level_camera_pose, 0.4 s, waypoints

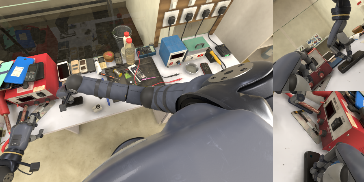R -353 635 275, -1 100 0, -98 -1 21, 0, tips 15 43 124, 24 49 125, 6 49 125, -10 41 61, -21 40 55. L -438 591 144, -1 79 61, 1 61 -79, 31, tips 16 -15 108, 16 -78 107, 6 -44 74, -10 -40 66, -22 -39 59. Base. Head -35 62. Camera 662, 0 89 47, 100 0 0
R412659319499600500402499521000t500500500i500500500m500500500r500500500l500500500 L391648286499579561501561421031t500500500i500500500m500500500r500500500l500500500 B500500500 E500500

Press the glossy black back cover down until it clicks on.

R412661319500600500402500521000t502516494i498493497m500493497r499500497l500501497 L390648286499579561501561421031r500500499l500500499
